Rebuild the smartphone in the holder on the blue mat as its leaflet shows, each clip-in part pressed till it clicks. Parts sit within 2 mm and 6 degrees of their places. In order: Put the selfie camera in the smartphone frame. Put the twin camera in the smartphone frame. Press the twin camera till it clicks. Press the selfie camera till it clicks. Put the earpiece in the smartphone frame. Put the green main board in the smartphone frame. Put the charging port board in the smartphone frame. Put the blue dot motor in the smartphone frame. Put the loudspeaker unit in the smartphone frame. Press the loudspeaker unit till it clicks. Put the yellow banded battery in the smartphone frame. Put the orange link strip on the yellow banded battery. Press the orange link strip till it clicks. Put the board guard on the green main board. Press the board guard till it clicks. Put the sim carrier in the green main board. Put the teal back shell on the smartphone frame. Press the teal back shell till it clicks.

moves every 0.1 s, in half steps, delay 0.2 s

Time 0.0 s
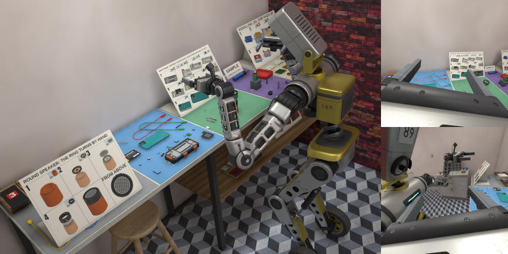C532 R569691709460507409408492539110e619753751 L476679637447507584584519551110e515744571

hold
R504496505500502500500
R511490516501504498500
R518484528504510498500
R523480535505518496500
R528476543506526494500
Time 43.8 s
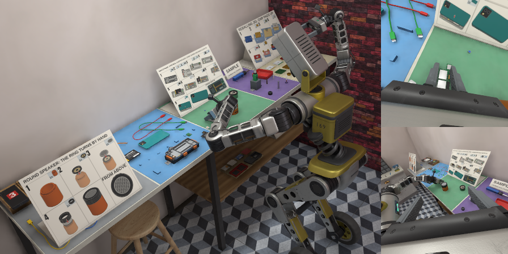C532 R615691751407534484483500599110e680743755 L482779714441565549564500577027e492753619

L500502500
L500502500500500500488
hold
hold
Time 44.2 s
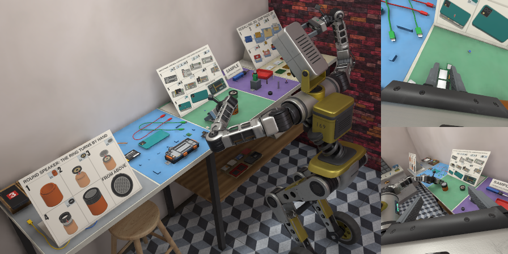C532 R615691751407534484483500599110e680743755 L482779714441564549564500577027e492753619

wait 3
L500494500
L500484500
L498468496502500501500
L491456488
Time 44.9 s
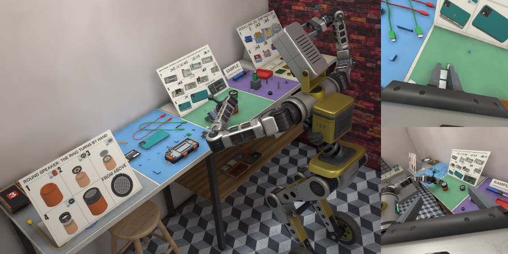C532 R615691751407534484483500599110e680743755 L482779714441565549564500577018e492753619

L477448465502502501500
L465446441502502504500
L456454422502502504500e504460402
L450468413502504501500
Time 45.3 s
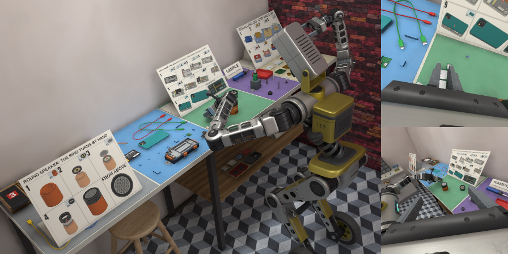C532 R615691751407534484483500599110e680743755 L479770710441564550565500576018e491749615

L446476408502504501500
L448484409
L451488416502502501500
L454490422
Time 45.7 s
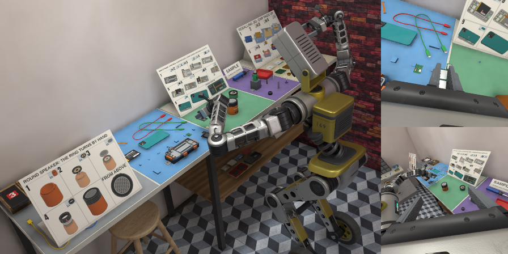C532 R615691751407534484483500599110e680743755 L467762689441561553567500575018e496739586

L458494430500502500500
L461496434
L460498431500502500500
L456498426
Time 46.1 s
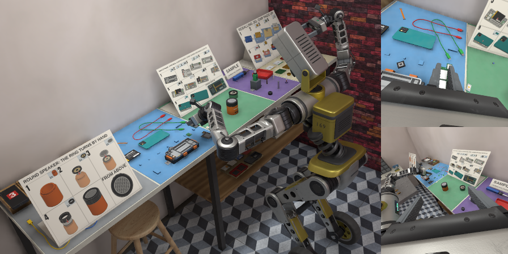C532 R615691751407534484483500599110e680743755 L458760672442561554568500574018e505731571

L451502416498502499500e545476457
L448506409497504498500e545480462
L446510408497504498500e537484471
L448518412497502498500
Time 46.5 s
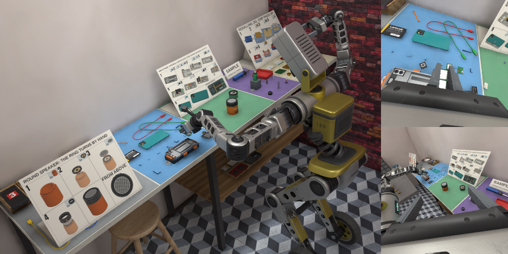C532 R615691751407533484483500599110e680743755 L447760655443562554569500572018e515726561

L457528429497502498500
L470538449497502498500
L484534472
L495524490
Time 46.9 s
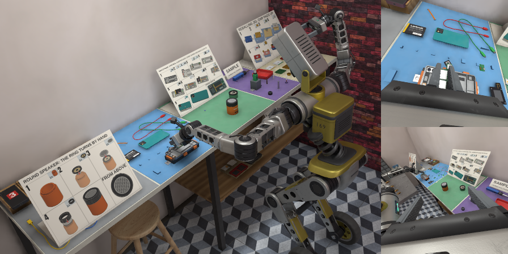C532 R615691751407534484483500599110e680743755 L438763639445563554570500571018e519724559

L499512497
hold
hold
hold
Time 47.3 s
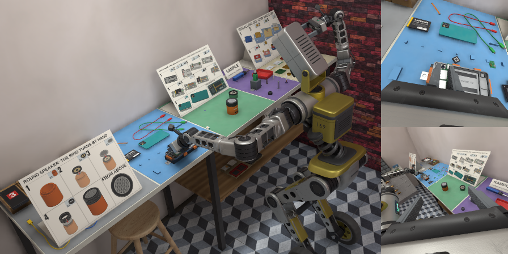C532 R615691751407534484483500599110e680743755 L436769635445564554571500571018e519724558

L502506501
L502510501
L499510502
L499508502
L500504500
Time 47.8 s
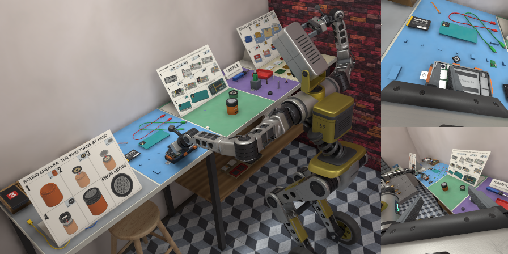C532 R615691751407534484483500599110e680743755 L436770635445564554571501571018e519724558

hold
hold
L500500500500502500510
L500500500500502500505
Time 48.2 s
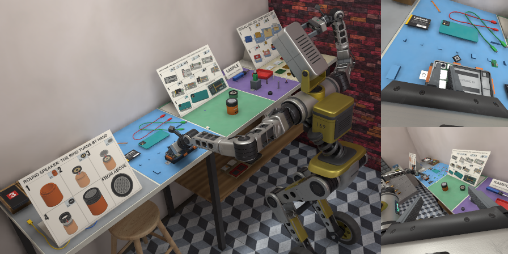C532 R615691751407534484483500599110e680743755 L436771635445564554571500571018e519724559

hold
hold
L500496500
L500492500
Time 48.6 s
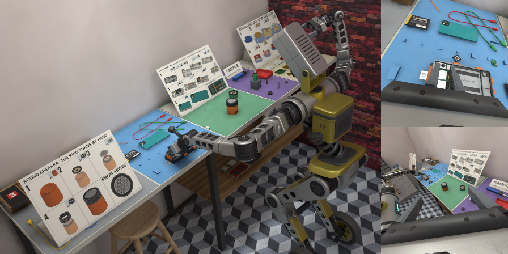C532 R615691751407534484483500599110e680743755 L436771635446564554571501570023e519724559

L500492500500500500527
hold
hold
hold
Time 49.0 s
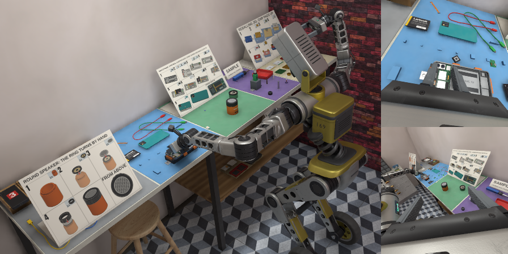C532 R615691751407534484483500599110e680743755 L436770635446564555571500570049e519724558

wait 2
L500494500
L500484500
L503472507
L510464518500498500512
L524464541502498501500
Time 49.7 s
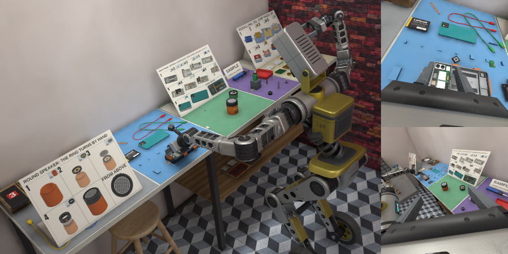C532 R615691751407534484483500599110e680743755 L436768635446564555571500570050e519724558

L539472563502500501500
L547484580502500501500
L551494590
L552504591502500501500
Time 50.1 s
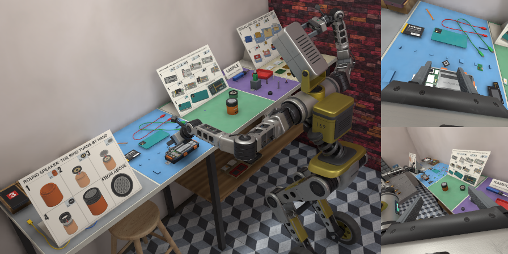C532 R615691751407534484483500599110e680743755 L441761644445563555571500571062e518723559

L551512590
L545520591502500501500
L540528588
L527536571
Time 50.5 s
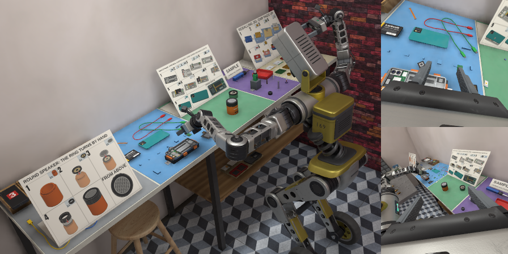C532 R615691751407534484483500599110e680743755 L452761664445563555571500571062e509728566

L514538551
L503532530
L498524515
hold
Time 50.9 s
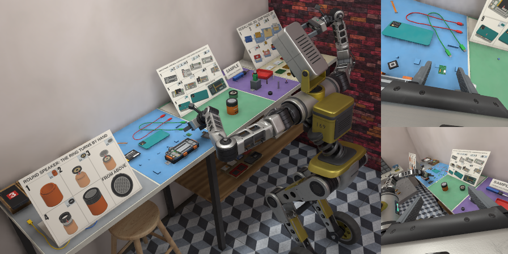C532 R615691751407534484483500599110e680743755 L458770680445562555571500571062e500738579

hold
hold
L500500500
L499504502500500500460
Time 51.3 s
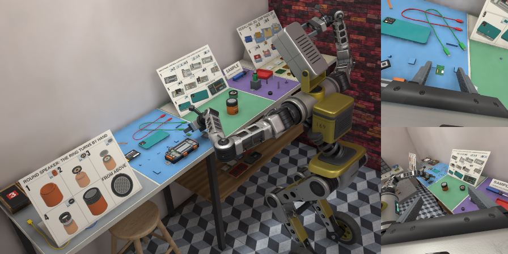C532 R615691751407534484483500599110e680743755 L458772681445562555571500571062e500738580

L495516504500498500460e495498509
L493530507500496500460
L495530509500498500485
L498524503
L498514499
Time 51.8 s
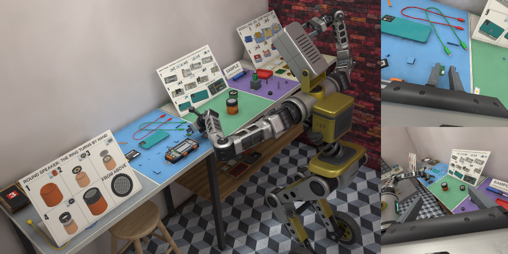C532 R615691751407534484483500599110e681743755 L457775682444562555570500572021e499739581

L500508500
hold
hold
L500500500500500500486
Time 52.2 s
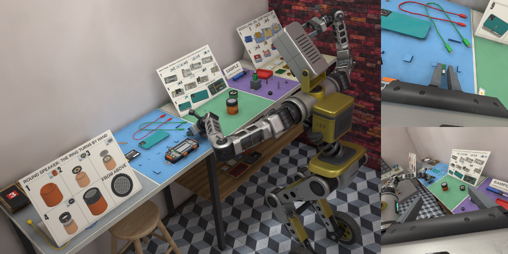C532 R615691751407534484483500599110e681743755 L457779683444562554570500572015e499740582

hold
hold
hold
hold
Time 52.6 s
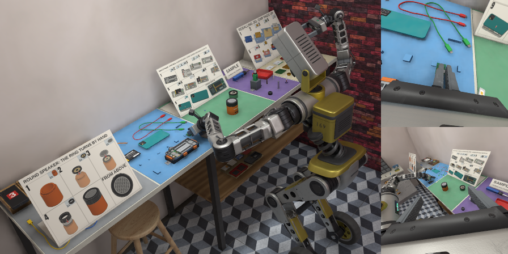C532 R615691751407534484483500599110e681743755 L457779683444562554570500572006e499740582

hold
L500492500
L500484500
L501470494
L502460485
L501458468
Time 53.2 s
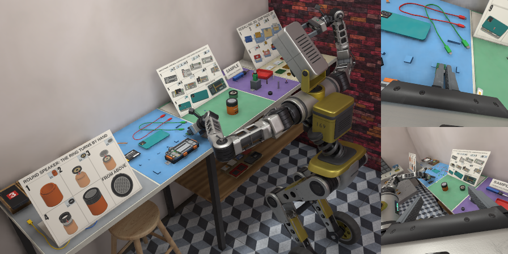C532 R615691751407534484483500599110e681743755 L457777683444562554570500572006e499739582

L503462448
L507468423500502500500
L510476407
L510492415500502500500
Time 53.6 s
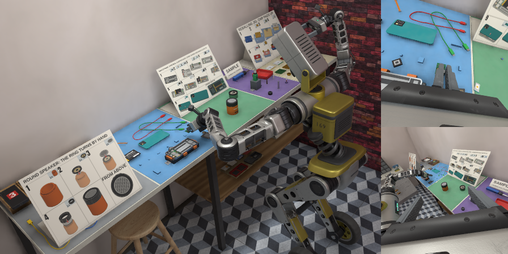C532 R615691751407534484483500599110e681743755 L458768674444562555570500572006e502734575

L508508432e556464454
L503518460e533488473
L500518484e511494493
L500512496e502496501
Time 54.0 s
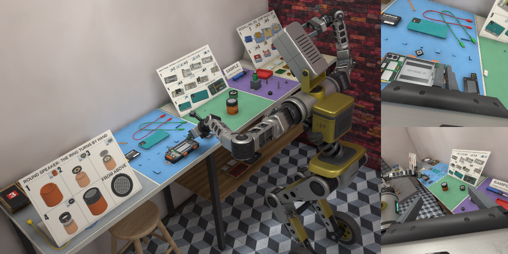C532 R615691751407534484483500599110e681743755 L460767656444562555571500571006e517724560

Le500502500
hold
hold
hold
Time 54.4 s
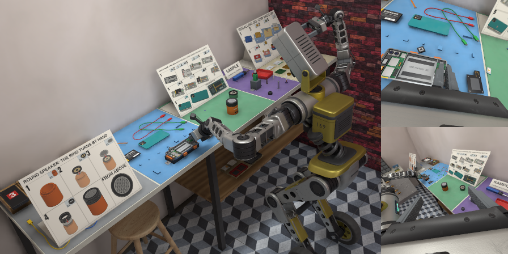C532 R615691751407534484483500599110e681743755 L460769655444562555571500571006e518723560

L500506500
L500510500
L500510500
L500508500
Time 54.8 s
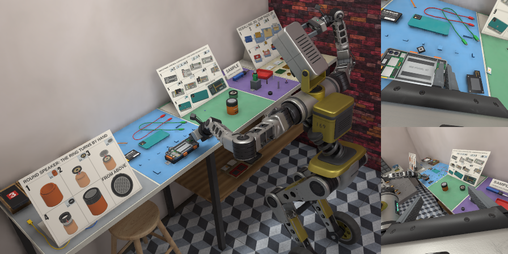C532 R615691751407534484483500599110e681743755 L460770656444562555571500571006e518723560

hold
hold
hold
L500500500500502500510
L500500500500502500504
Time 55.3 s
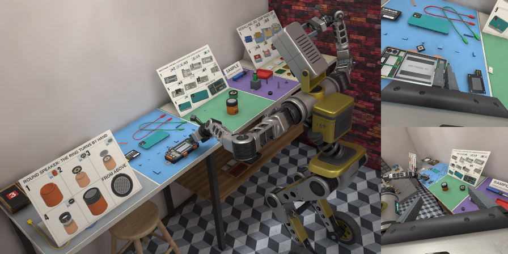C532 R615691751407534484483500599110e681743755 L460771656444562555571500571006e517724560

hold
hold
hold
hold
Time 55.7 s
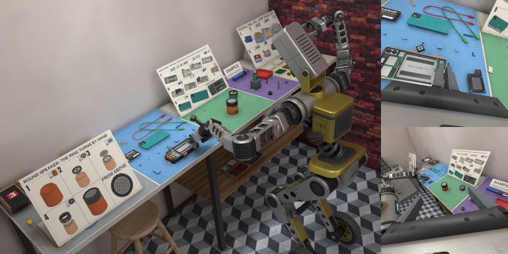C532 R615691751407534484483500599110e681743755 L460771656445562556571500570006e518723560

L500498500
L500494500
L500492500500500500540
hold
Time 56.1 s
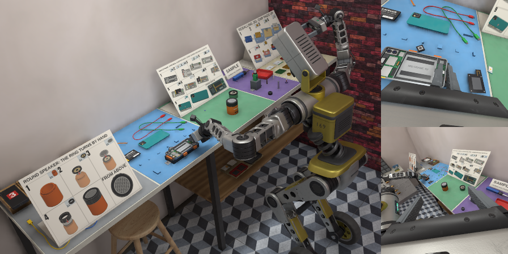C532 R615691751407534484483500599110e681743755 L460770655445562556571500570010e518723560

L500498500
hold
hold
hold
L500494500
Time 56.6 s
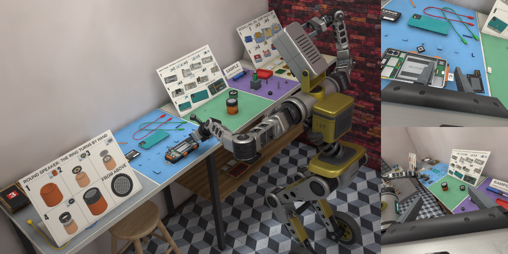C532 R615691751407534484483500599110e681743755 L460770655445562556571500570050e518723560

L500486500
L503472507500502500500
L505462519500504500490
L512462545500508500500
L517466571502514501500
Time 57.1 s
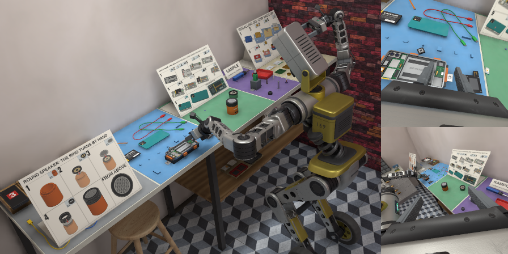C532 R615691751407534484483500599110e681743755 L460766656445562556571500570050e518723559

L523476589503516502500
L525486597503516502500
L526492600502518501500
L525496602502518501500
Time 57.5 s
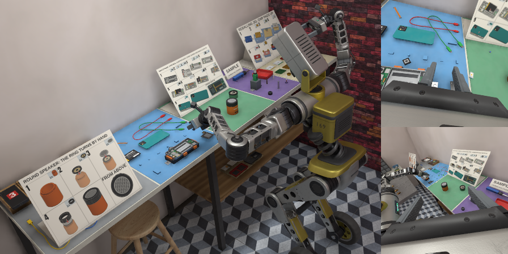C532 R615691751407534484483500599110e681743755 L464759673451561562578500562040e506731570

L526502600502518501500
L526506600502518501500
L526508600502516501500e467532588
L526510600502516501500
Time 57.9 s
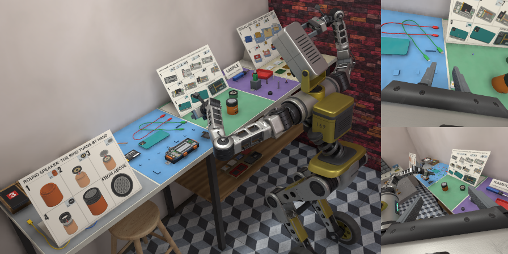C532 R615691751407534484483500599110e681743755 L470759695460560569586500551040e495741589

L525514597502518501500
L525518597500518500500
L521524597500516500500
L517532590502516501500
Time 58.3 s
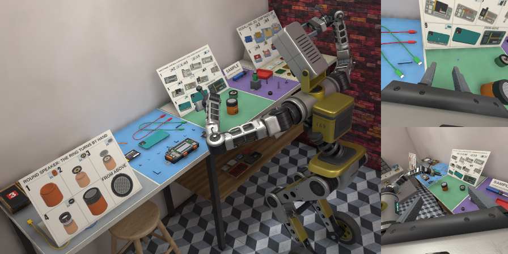C532 R615691751407534484483500599110e681743755 L476761717469559574592500539040e491747609

L512538573502514501500
L505538553500512500500
L502530532
L501520514500502500500
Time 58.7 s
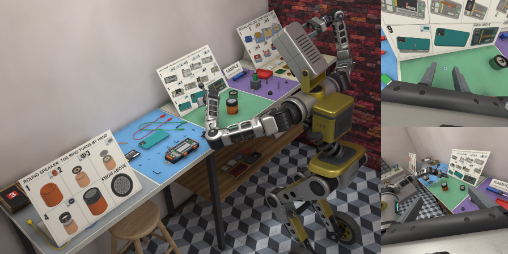C532 R615691751407534484483500599110e681743755 L479768734477559577596500529040e491751621

L498510503
hold
L500502500
hold
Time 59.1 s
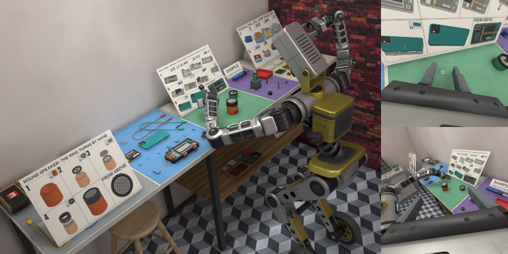C532 R615691751407534484483500599110e681743755 L479772738479560577597500526040e492753625

hold
hold
L499514506501502498478
L498530511
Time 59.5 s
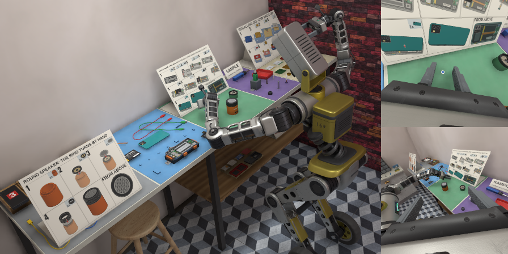C532 R615691751407534484483500599110e681743755 L479772739479560577597500526040e492753625

L499532509500500500500
L500522504
L500516500
L500510500
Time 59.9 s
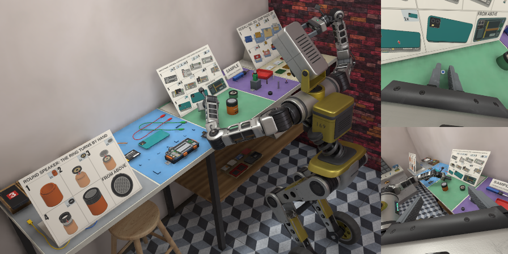C532 R615691751407534484483500599110e681743755 L479778740480559578597500525018e493755626

L500504500
hold
L500504500500500500490
hold
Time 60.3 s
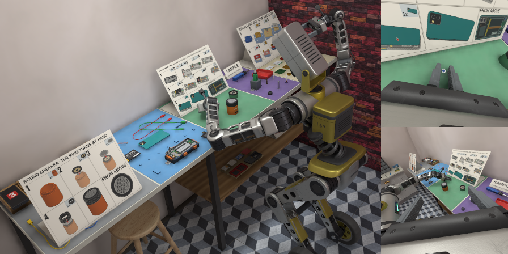C532 R615691751407534484483500599110e681743755 L479779740480559578597500525018e493756626

hold
hold
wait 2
L500496500e497492501
L500486500e496486500
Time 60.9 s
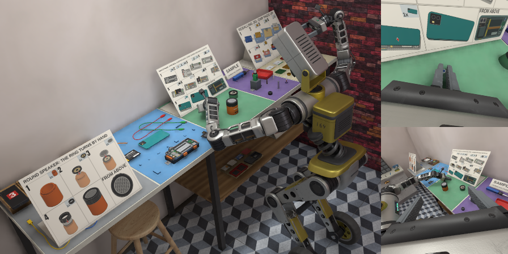C532 R615691751407534484483500599110e681743755 L479779740479559578597500526009e493756626

L498468496500498500500
L497456486500494500500
L490448466500490500500
L489466468
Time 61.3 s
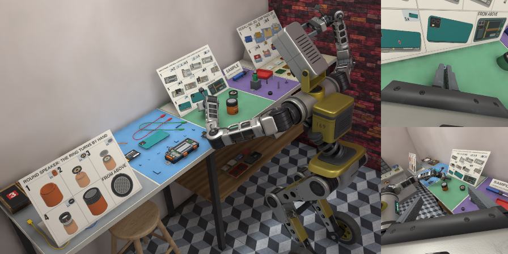C532 R615691751407534484483500599110e681743755 L479776740479559578597500526006e492754626

hold
hold
L501494510500502500534
L505492519
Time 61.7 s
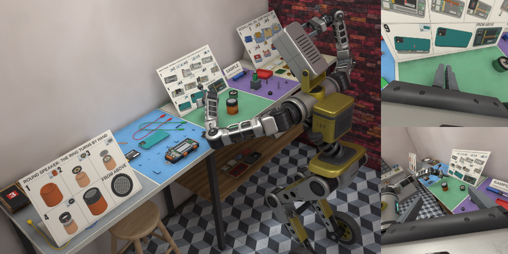C532 R615691751407534484483500599110e681743755 L477769735476559577595500530006e491751622

L506506532500504500500
L507520539500508500500
L503522530
L501518514500502500500
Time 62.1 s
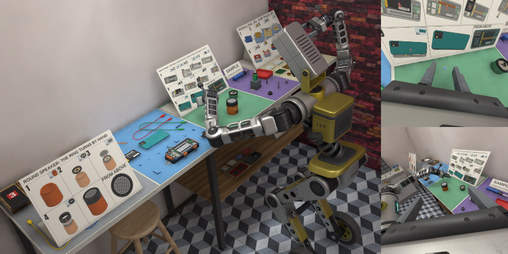C532 R615691751407534484483500599110e681743755 L478769739477559577596500529040e492751626

hold
hold
L500500500
hold
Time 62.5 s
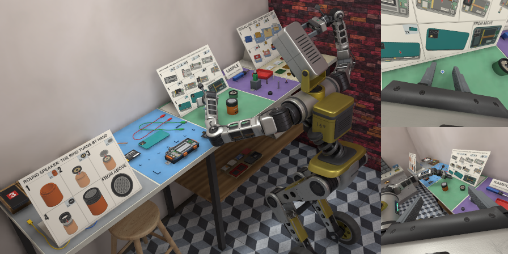C532 R615691751407534484483500599110e681743755 L478772743480559578597500526040e493753629

hold
L499518506500500500478
L497532512
L498532511
L499522506
L499516502
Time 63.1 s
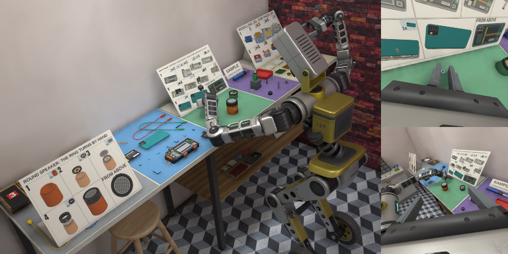C532 R615691751407534484483500599110e681743755 L478776744479559578597500526018e493754630

L500510500
L500506500
L500506500498500499490
hold
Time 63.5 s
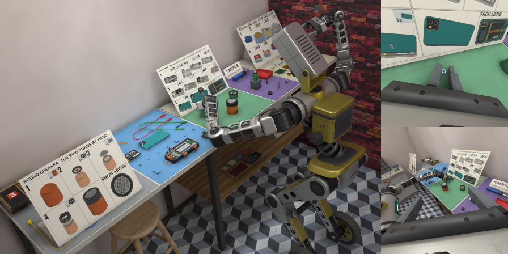C532 R615691751407534484483500599110e681743755 L478779745479559578597500526018e494756631

hold
hold
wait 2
L500496500
L500486500
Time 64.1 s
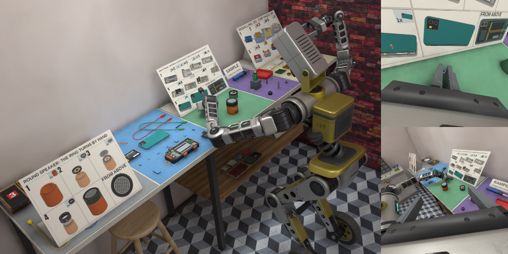C532 R615691751407534484483500599110e681743755 L478779745479559578597500526010e494756631

L498468496500498500500
L497454486502496501500
L489448460502492501500
L481444435500486500500
